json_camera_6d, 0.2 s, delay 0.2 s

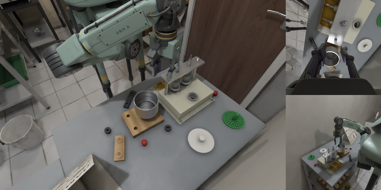R 74 -83 565, 5 61 79, 81 44 -39, 44. Base. Camera 609, -6 -62 -78
{"arm": {"position": [0.074, -0.083, 0.565], "rotation": [0.588, -0.655, 0.475, 0.807, 0.441, -0.392], "gripper": 0.044}, "base": [0.000, 0.000, 0.000]}

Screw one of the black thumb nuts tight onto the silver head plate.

{"arm": {"position": [-0.020, -0.018, 0.547], "rotation": [0.315, -0.752, 0.579, 0.949, 0.234, -0.213], "gripper": 0.044}, "base": [0.000, 0.000, 0.000]}
